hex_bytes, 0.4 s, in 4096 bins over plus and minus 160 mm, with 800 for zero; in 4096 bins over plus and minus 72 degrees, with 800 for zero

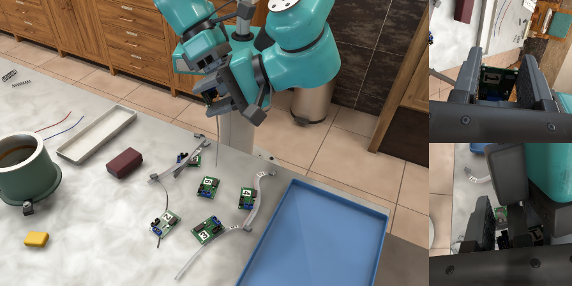R 24 343 529, 51 75 -43, -29 -32 -90, 16. L -16 344 486, -87 48 9, -46 -86 21, 39. Camera 1395, -1 68 73, 100 1 0

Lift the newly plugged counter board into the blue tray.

7FE7DD82C7A08167F0EB9800800800800800800B92
